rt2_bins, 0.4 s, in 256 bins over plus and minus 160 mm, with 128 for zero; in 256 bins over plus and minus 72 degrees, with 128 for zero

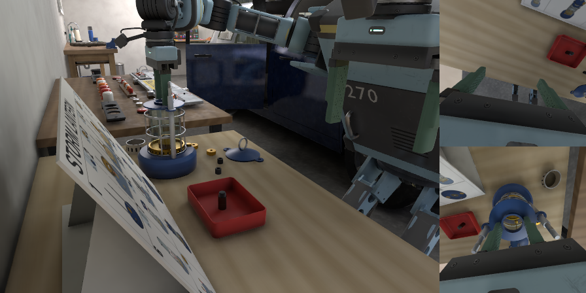R 570 -255 186, 0 0 -100, -6 -100 0, 47. L 476 242 238, 0 0 -100, 0 -100 0, 110. Base. Camera 808 465 349, -45 -82 -36, -88 48 0

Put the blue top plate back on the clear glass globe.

0 128 128 128 128 128 128 117 128 128 128 128 128 128 0 128 128 128
